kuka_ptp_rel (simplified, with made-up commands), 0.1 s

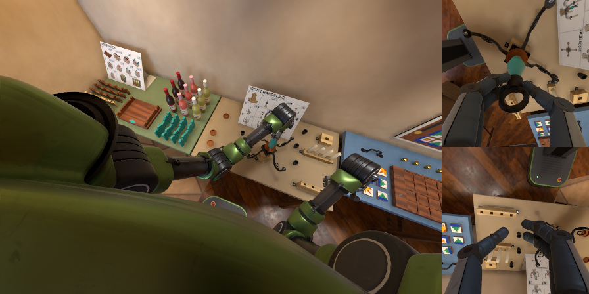R joints 21 -3 126 -32 -99 -135, 402 -400 1141, -1 3 -100, -21 98 3, 22, tips 0 -20 146, 12 19 146, -12 19 146. L joints -33 26 81 -2 -69 -168, 584 -119 1108, -7 -8 -99, 92 -39 -3, 18, tips 0 19 144, 12 -16 146, -12 -16 147. Torso joints 844. Base. Camera 90 21 1828, 39 16 -91, 38 -92 0

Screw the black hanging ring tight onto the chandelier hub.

R: GRIP(22.1)
L: GRIP(22.8)
L: SET_thumb({thumb_x 0.0, thumb_y 1.4, thumb_z 0.0})
L: SET_index({index_x 0.0, index_y -2.1, index_z -0.2})
L: SET_middle({middle_x 0.0, middle_y -2.1, middle_z -0.2})
